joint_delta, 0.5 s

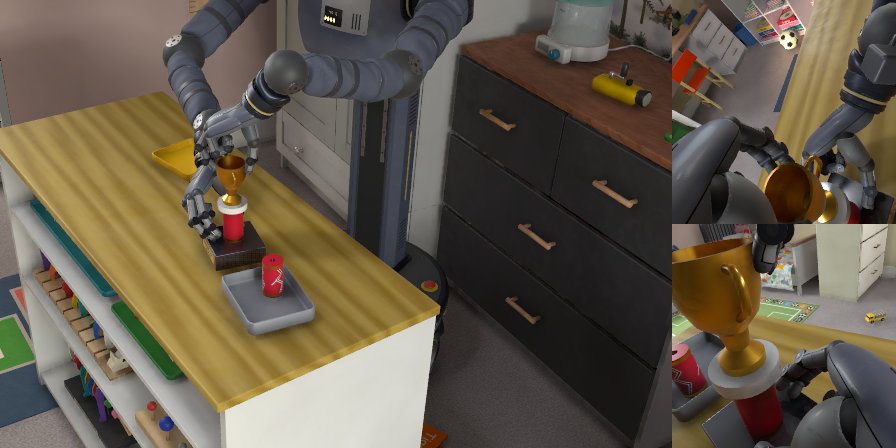R joints 62 11 -75 67 -152 31 -85, 697 96 50, 17 71 -68, 99 -15 9, 49, tips 18 16 124, 24 80 125, 8 80 124, -10 41 65, -21 39 58. L joints 79 11 -37 39 72 -88 -55, 701 114 191, 1 0 -100, -29 96 0, 46, tips 17 -15 124, 24 -76 125, 6 -76 125, -10 -42 56, -22 -41 51. Torso joints 624. Camera 1821 978 960, -73 -42 -53, -52 85 4

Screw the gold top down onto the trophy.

R519524496533536524488507t497495500i500503500m499501501r500500501l500500500 L500500500503500497502511t500506500i500493500m500493500r500501500l500500500
